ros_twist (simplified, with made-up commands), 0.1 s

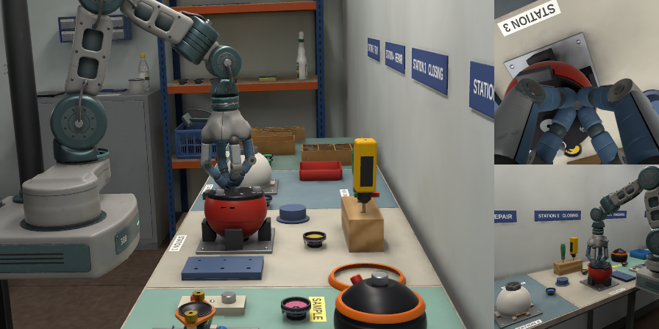R 344 264 129, 1 1 -100, 91 42 1, 9, tips 0 -13 155, 14 0 156, 0 15 156, -14 0 156. Base. Camera 504 -1195 467, -8 98 -20, 100 7 -4

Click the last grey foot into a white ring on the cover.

twist: {linear: {x: 0.001, y: -0.006, z: -0.020}, angular: {x: 0.00, y: 0.00, z: 0.00}}
gripper: {position: 0.000}
thumb: {thumb_x: 0.000, thumb_y: -0.033, thumb_z: 0.022}
index: {index_x: 0.053, index_y: 0.000, index_z: 0.041}
middle: {middle_x: 0.000, middle_y: 0.052, middle_z: 0.041}
ring: {ring_x: -0.050, ring_y: 0.000, ring_z: 0.040}
cmd_vel: {linear: {x: 0.000, y: 0.000}, angular: {z: 0.00}}
